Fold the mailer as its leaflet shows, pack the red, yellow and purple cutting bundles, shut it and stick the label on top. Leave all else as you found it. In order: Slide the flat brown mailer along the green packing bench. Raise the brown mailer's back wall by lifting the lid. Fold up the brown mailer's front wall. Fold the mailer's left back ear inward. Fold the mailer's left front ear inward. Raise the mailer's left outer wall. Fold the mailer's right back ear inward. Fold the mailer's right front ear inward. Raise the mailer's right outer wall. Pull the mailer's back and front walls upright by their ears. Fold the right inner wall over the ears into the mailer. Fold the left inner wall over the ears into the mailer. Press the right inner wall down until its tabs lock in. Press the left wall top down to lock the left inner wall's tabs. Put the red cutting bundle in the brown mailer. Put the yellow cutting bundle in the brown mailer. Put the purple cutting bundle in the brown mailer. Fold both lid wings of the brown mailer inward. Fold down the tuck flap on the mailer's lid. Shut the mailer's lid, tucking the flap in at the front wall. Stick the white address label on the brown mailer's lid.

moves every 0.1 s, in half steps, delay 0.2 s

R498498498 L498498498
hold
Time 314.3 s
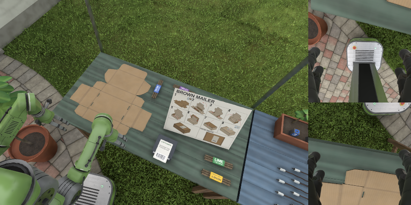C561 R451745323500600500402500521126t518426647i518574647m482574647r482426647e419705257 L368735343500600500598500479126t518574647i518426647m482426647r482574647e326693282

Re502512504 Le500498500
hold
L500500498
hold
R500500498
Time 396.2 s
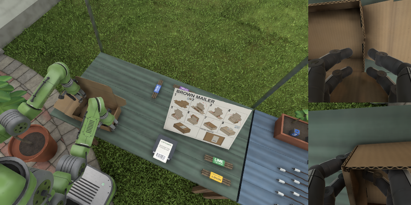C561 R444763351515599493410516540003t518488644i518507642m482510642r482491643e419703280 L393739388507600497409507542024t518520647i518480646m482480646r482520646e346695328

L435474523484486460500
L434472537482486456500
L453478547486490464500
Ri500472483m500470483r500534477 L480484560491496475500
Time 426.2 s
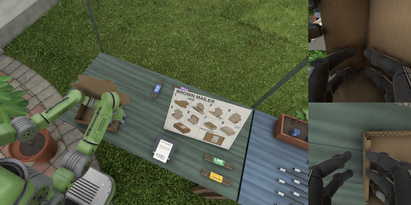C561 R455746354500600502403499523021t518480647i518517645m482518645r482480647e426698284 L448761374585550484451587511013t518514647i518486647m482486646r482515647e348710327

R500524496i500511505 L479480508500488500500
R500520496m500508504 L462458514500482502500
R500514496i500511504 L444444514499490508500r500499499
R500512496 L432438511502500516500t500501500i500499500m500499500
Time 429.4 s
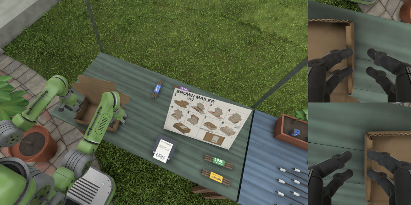C561 R456746354500600501403500523024t518480647i518520646m482520646r482480647e426697284 L388746375501600501403500523021t518520647i518482646m482481646r482520647e340699317

L496530500m500497502
Li500494503
Rm500501500 Li500493504m500494504
Ri500505503 Li500492505
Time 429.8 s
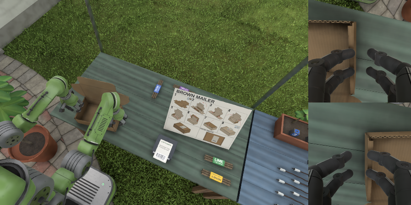C561 R456746353500600501403500523025t518480647i518521646m482518647r482480647e426697284 L389747375502600501403502523019t518520647i518485643m482484644r482520647e340700317

Rm500502500 Li500491505m500493505
Li500490506m500492505
Li500489506m500491505
L494530499i500488506m500491505
Ri500506502 Li500487506m500490505
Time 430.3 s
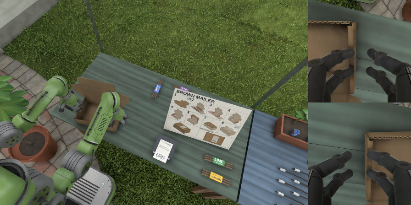C561 R456746354500600501403500523024t518480647i518520647m482520647r482480647e426697284 L389746375502600501403502524020t518520647i518484645m482483645r482520647e340700317

R498504500e496502496 L494524499i500487505m500490505e498506496
R498490500e496488496 L494510499i500486505m500489505e498492496
R498470502i500506502e498470498 L496492500m500490504e498478496
R500454502i500501500e500458500 L500472498i500488503e500464498
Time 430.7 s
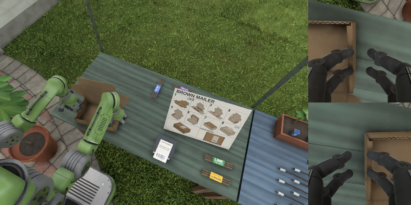C561 R456746353500600501403500523025t518480647i518521647m482520647r482480647e426696284 L388746375502600501403502523022t518520647i518482647m482481647r482520647e340699316

R500454498i500496498e500456500 L500460498i500496500m500496500e502458498
R498458496e500458500 L499458494i500507497m500505497e500458498
R497468494i500496499e500464500 L497468494i500509497m500507497e498464498
Re500480500 Li500507497m500506497e500480500
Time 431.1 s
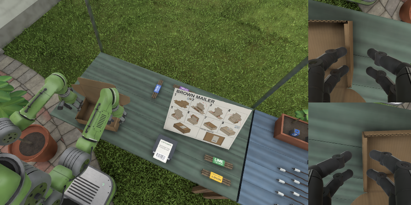C561 R456737354500600500403500523027t518480647i518523648m482520647r482480647e426687284 L388740375500600500403500523033t518520647i518471650m482473650r482520647e340691316

hold
Li500502499
hold
hold
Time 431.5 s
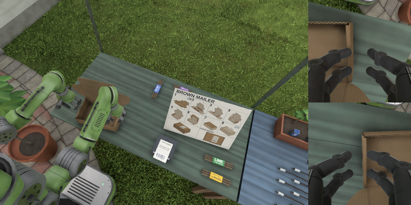C561 R456734353500600500403500523024t518480647i518520647m482520647r482480647e426685283 L388737375500600500403500523024t518520647i518479647m482480647r482520647e340688316

R521474492505482492500t500498500i500502500m500502500r500498500 L513464491510528501500t500502499i500499500m500498500r500502500
R543452488507466487500t500497500 L526430483520554502500i500498500
R556440486510460483500t500497500i500504500m500503500r500497500 L534414479526566503500t500503500i500497500m500497500r500503500
R556442486510458483500i500502500 L534416481524566504500t500503500i500497500
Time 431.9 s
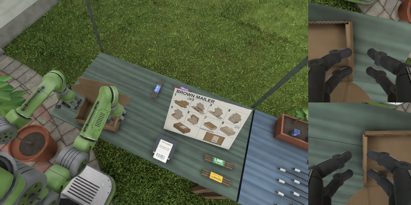C561 R459731353503600503401503515025t518479647i518521647m482521647r482479647e426685282 L390732375500600505407498536025t518521647i518479646m482479646r482521647e340687314

R556444486508458483500t500497500i500504500m500503500r500497500 L534416483524566504500t500504500i500497500m500497500r500503500
R555446490508460483500t500498500i500502500 L532416485524564502500
R557446490508462483500t500496500i500504500m500504500r500496500 L532418485524564502500t500503500i500496500m500496500r500504500
R557446490508462485500t500498500i500502500m500502500r500498500 L530418485522564504500t500502500
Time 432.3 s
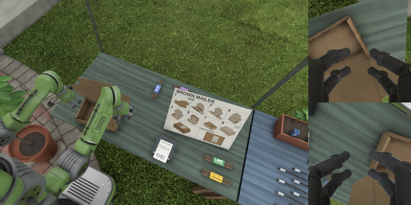C561 R472719351513598512402515485033t518476647i518524647m482524647r482476647e428685281 L398714371504597523434485574033t518525646i518476646m482476647r482524647e342686312

R559448492505464486500t500497500i500504500m500504500r500496500 L531420487522564504500t500503500i500496500m500496500r500504500
R561452492503468488500i500502500m500502500r500498500 L535422490522564504500e516482502
R563458494501474490500t500496500i500504500m500504500r500496500 L542432500518558504500t500503500i500497500m500497500r500503500e523478510
R567460497499476490500t500498500i500502500m500502500r500498500 L549442513514554503500r500503500e532478521
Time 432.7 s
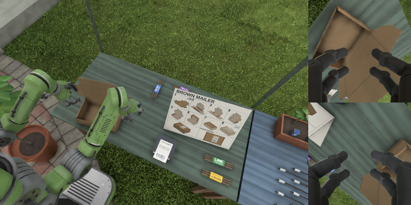C561 R485708350519596521412526461039t518473647i518528647m482527647r482473647e434684282 L405697369515593534475470592040t518528646i518472647m482472647r482528647e345683312

R568464501497480492500t500496500i500504500m500504500r500496500 L557458530510548503500t500503500i500497500m500497500r500504500
R570464503494484495500t500498500i500502500m500502500r500498500 L566468543506542503500
R572466503492486497500t500496500i500504500m500504500r500496500 L573480556502536502500t500504500i500496500m500496500r500503500
R572468503492486495500t500498500i500502500m500502500r500498500 L580488565500532502500i500497500
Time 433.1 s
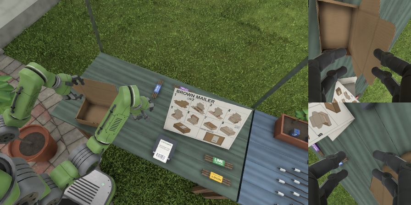C561 R499700350520595523421530446046t518469647i518531647m482531647r482469647e443678287 L417686373526590535512461591046t518531646i518469647m482469647r482531647e354678319

R572468503492488495500t500496500i500504500m500504500r500496500 L581490569500530502500t500504500i500496500m500496500r500503500
R566470503492490497500 L576492564498528502500r500503500
R540480500496494498500t500498500 L546494541500518500500
L513496513
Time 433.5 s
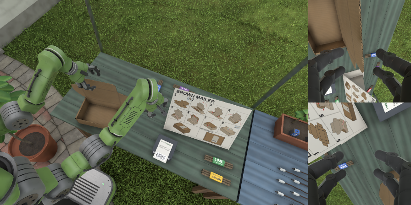C561 R516694351520596519427527437053t518465647i518534647m482534647r482466647e455670294 L435683387530591527535463586054t518535646i518465647m482465647r482534647e368670332

hold
L490496495500498498500
hold
R498498500
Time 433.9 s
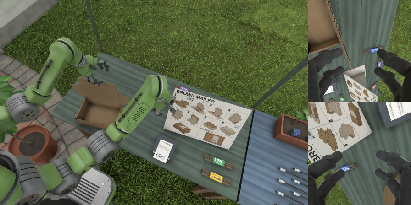C561 R519692351520596518429527435056t518464647i518536647m482535647r482465647e456669294 L439683390532591526539463584056t518536646i518464647m482464647r482536647e369669334

hold
hold
R498498502
hold
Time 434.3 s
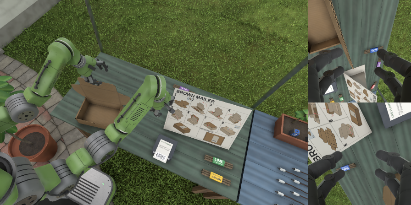C561 R519692351520596518429527435056t518464647i518536647m482535647r482465647e456669294 L439683391532591525539463584056t518536646i518464647m482464647r482536647e369669334

hold
hold
hold
R498500500
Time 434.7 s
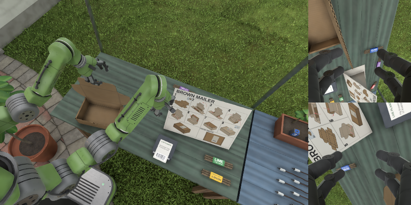C561 R519692351520596519429527435056t518464647i518536647m482535647r482465647e456669294 L439683390532591525539463584056t518536646i518464647m482464647r482536647e369669334

B501499500
B504495500
B510488500
B515482501
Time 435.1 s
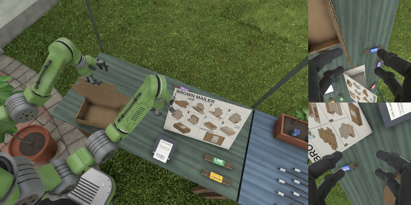C561 R519692351520596519429527435056t518464647i518536647m482535647r482465647e457669294 L439683391532591525539463584056t518536646i518464647m482464647r482536647e370669334

B520476501
B524470500
B529465500
B533461501
